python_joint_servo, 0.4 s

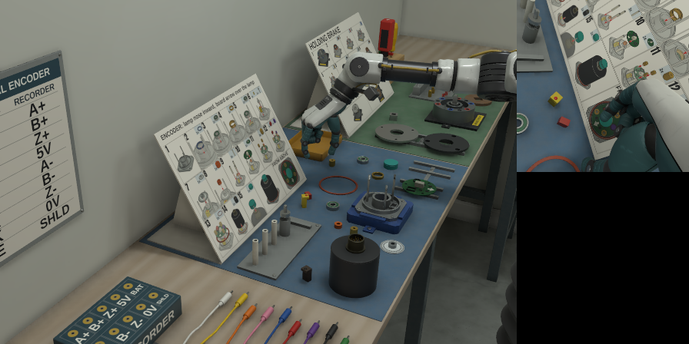R joints 10 60 75 79 -60 -34, 438 -580 109, -1 1 -100, 96 27 -1, 31, tips 15 15 125, 15 78 125, 6 43 74, -9 41 66, -21 39 60. Torso joints 453. Base. Camera 627 846 797, -3 -89 -46, -100 3 0
arm.servo_j([0.167, 1.049, 1.300, 1.375, -1.055, -0.595])
arm.gripper.move(0.031)
arm.move_thumb(0.015, 0.015, 0.125)
arm.move_index(0.015, 0.078, 0.125)
arm.move_middle(0.006, 0.043, 0.074)
arm.move_ring(-0.009, 0.041, 0.066)
arm.move_little(-0.021, 0.039, 0.060)
torso.move(0.453)
base.move(0.000, 0.000, 0.000)

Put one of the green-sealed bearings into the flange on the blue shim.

arm.servo_j([0.052, 1.013, 1.332, 0.823, -0.879, 0.323])
arm.gripper.move(0.028)
arm.move_thumb(0.015, 0.017, 0.125)
arm.move_index(0.014, 0.077, 0.125)
arm.move_ring(-0.009, 0.040, 0.066)
arm.move_little(-0.021, 0.039, 0.059)
